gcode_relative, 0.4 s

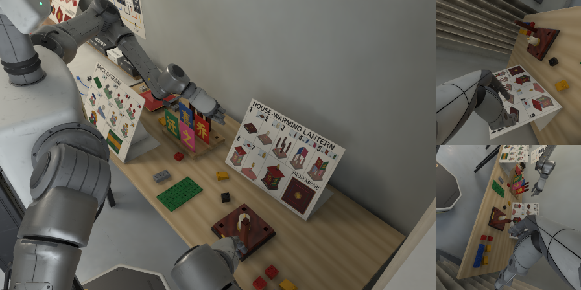R 289 -431 333, 42 -31 -85, 37 92 -15, 104, tips 9 -10 133, 25 112 135, 7 113 135, -11 113 131. L 598 157 257, 60 8 -80, -17 99 -2, 22, tips 14 -24 134, 16 -77 135, 7 -47 80, -11 -43 71. Base. Camera 61 -699 1031, 40 63 -67, 85 -53 1

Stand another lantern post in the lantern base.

T1 G91 G1 X-0.2 Y0.5 Z0.2
T2 G91 G1 X32.5 Y88.2 Z-7.3 A0.3 B0.4 C-0.1 S22.1
